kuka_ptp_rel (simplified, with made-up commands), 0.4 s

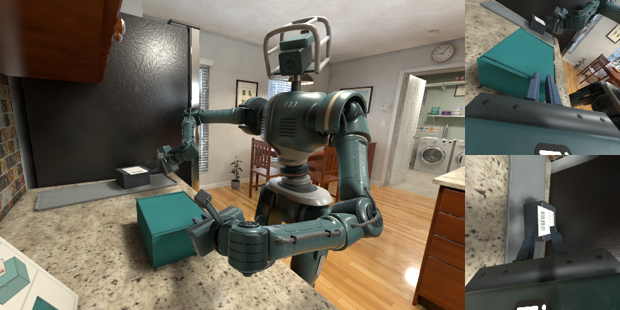R joints 88 51 -116 114 22 -103 35, 502 -367 1025, 56 -72 -41, 25 -33 91, 30. L joints 35 28 -20 70 109 -90 -67, 505 142 1010, -8 -96 -25, -97 1 26, 13. Torso joints 482. Base. Camera 716 571 1266, -56 -81 -19, -82 56 3

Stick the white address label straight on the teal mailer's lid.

R: PTP_REL {A1 -4.37, A2 -4.28, A3 -5.86, A4 -6.16, A5 -11.32, A6 -3.52, A7 5.42}
L: PTP_REL {A1 -0.08, A2 -0.07, A3 -0.04, A4 -0.22, A5 -0.06, A6 0.01, A7 -0.29}
L: GRIP(12.8)
SET_torso({t1 1.9})
